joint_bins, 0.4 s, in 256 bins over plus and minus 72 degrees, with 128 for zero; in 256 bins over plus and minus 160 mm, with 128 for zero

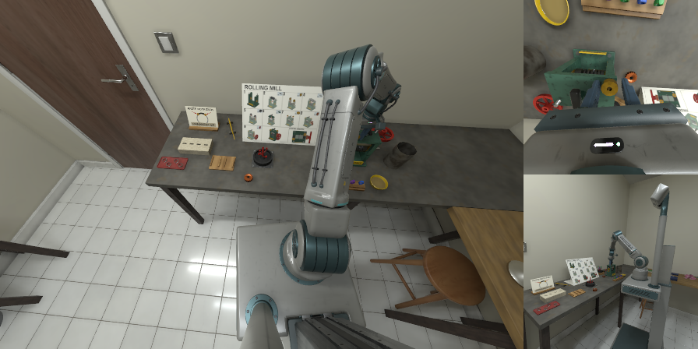R joints 9 46 -41 89 34 58 -59, 524 -330 981, 1 0 -100, 1 100 0, 39. Torso joints 569. Base. Camera -8 144 1566, 53 -4 -85, -8 -100 0

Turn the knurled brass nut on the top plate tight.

139 123 146 128 113 124 58 49 127 128 128 128
